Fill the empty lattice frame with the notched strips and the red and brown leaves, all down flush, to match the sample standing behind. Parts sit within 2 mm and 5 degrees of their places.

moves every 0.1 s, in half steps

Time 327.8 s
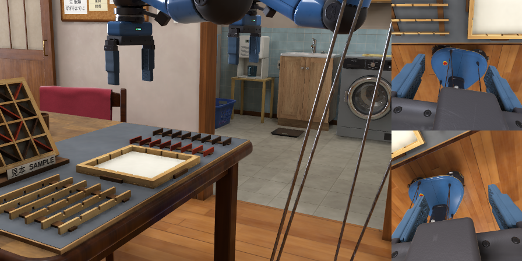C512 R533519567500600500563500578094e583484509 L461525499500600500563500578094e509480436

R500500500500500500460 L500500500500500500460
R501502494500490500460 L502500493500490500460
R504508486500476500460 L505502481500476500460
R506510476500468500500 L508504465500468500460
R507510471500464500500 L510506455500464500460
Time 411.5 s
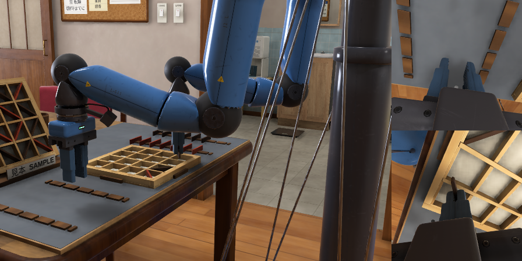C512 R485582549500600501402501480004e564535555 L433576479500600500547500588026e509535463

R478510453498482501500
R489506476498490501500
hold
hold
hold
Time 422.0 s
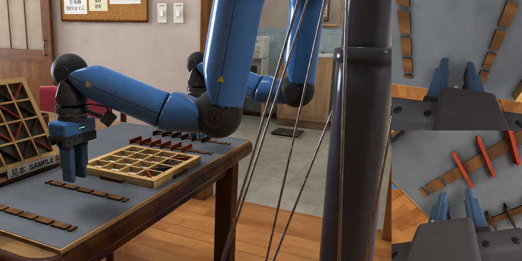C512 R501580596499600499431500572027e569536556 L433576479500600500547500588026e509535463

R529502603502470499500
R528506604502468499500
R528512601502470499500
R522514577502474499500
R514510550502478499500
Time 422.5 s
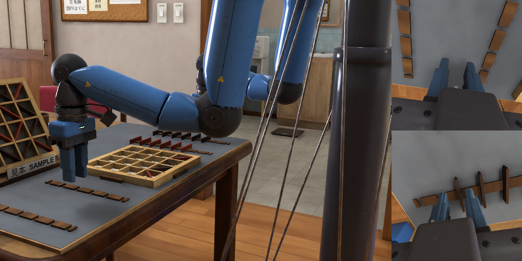C512 R508583621500600499414501551027e563535563 L433576479500600500547500588026e509535463

R506506524503488501500
R501502506503496501500
hold
hold
R499516498
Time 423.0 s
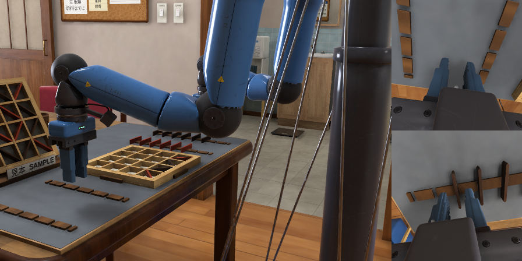C512 R508584623500600500412500547027e562535564 L433576479500600500547500588026e509535463

R499532498
R499530498
R500516500
R500506500
hold
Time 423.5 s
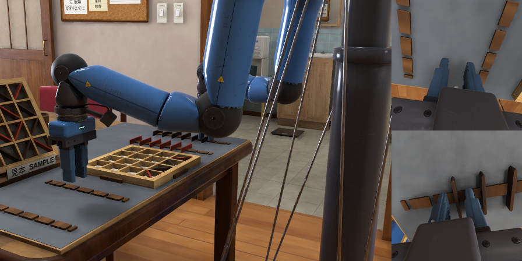C512 R508589622500600500412500548027e563535564 L433576479500600500547500588026e509535463

hold
R500500500500498500473
hold
hold
hold
hold
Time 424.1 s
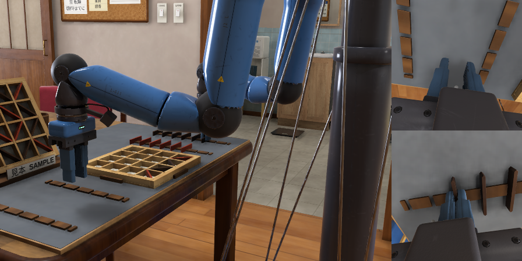C512 R508589622500600500412500547006e563535564 L433576479500600500547500588026e509535463

hold
hold
hold
R500478500
R498458496500502500500
R488458479500508500500
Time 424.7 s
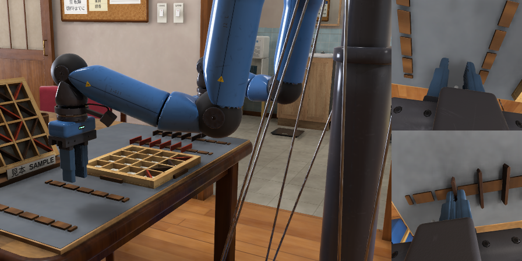C512 R508584622499600500412499548004e563535564 L433576479500600500547500588026e509535463

R479468457500514500500
R466482434500518500500
R457494418500520500500
R455500411499520498500
R453500411498518501500
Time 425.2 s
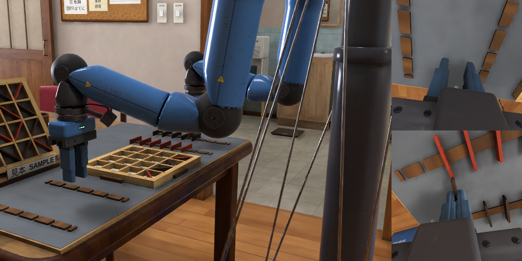C512 R497580601501600501422500563004e564535560 L433576479500600500547500588026e509535463

R453500411498518501500
R453500411498520501500
R453500412498520501500
R453500411498518501500
R453500412498518501500
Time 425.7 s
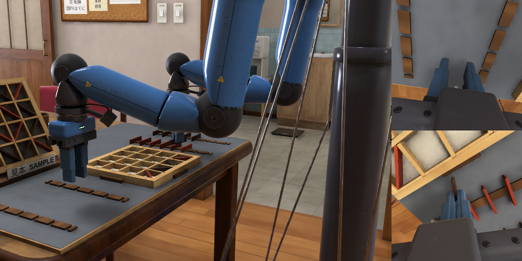C512 R484580577500600501435500576004e561535558 L433576479500600500547500588026e509535463

R453500412498520501500
R452500412498520501500
R452500412498518501500
R453500411498518501500
R453500411498520501500
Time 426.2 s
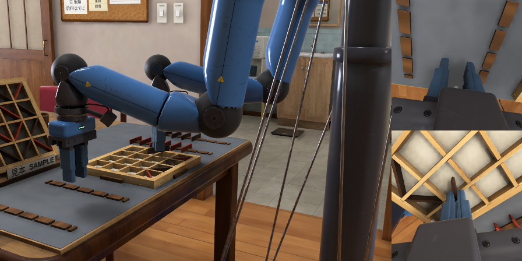C512 R471581552500600501450500587004e551534555 L433576479500600500547500588026e509535463

R453500412498520501500
R453500412500518500500
R453504411500518500500
R455508415498518501500
R464510435498516501500
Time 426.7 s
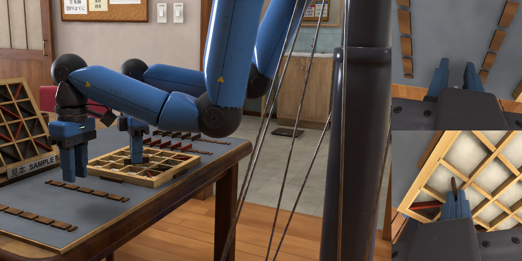C512 R460582530500600501465499594004e537529548 L433576479500600500547500588026e509535463

R478510460498514501500
R489506481498508501500
hold
hold
hold
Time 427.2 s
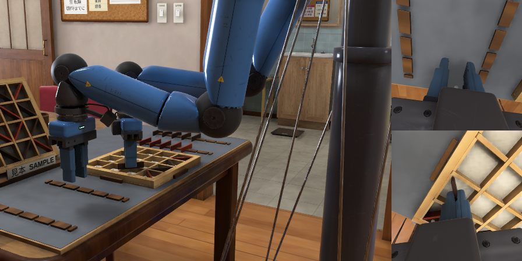C512 R456583524500600500471500596004e533527546 L433576479500600500547500588026e509535463

R501506502
R503514501
R503518501
R500516500
R500516500
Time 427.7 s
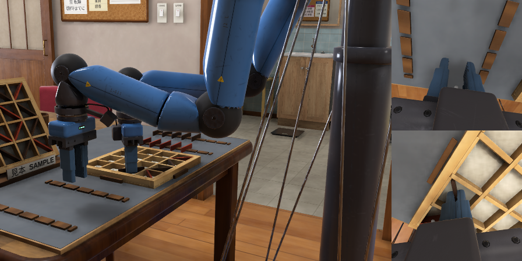C512 R457587524500600500471500596004e534527546 L433576479500600500547500588026e509535463

R500512500
R500508500
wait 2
R500502500500500500514
R500502500500500500510
hold
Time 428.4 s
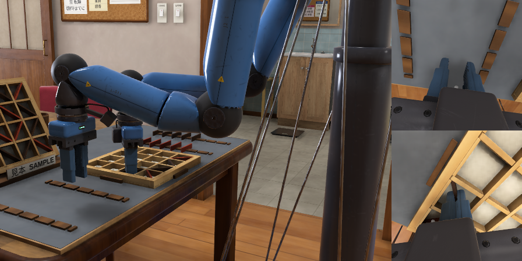C512 R457588524499600500471500596004e534527546 L433576479500600500547500588026e509535463

hold
hold
hold
hold
hold
R502476499
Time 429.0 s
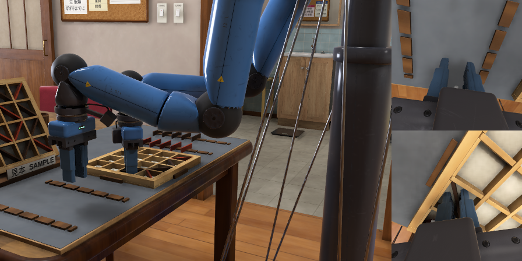C512 R457589524500600500471500596014e534527546 L433576479500600500547500588026e509535463

R502456504500498500513
R512462521500490500500
R523476542502480499500
R534488566502476499500
R541496582500474500500
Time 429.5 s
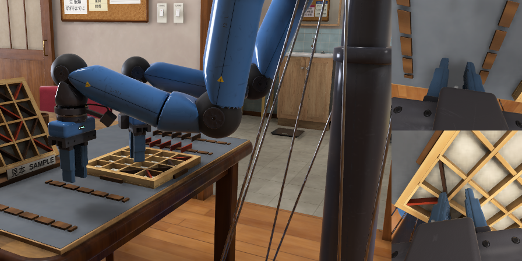C512 R461580533500600501459499591027e539530549 L433576479500600500547500588026e509535463

R546500587499474498500
R546500587499474498500
R546502587502474499500
R545502585503474501500
R545500585502474499500
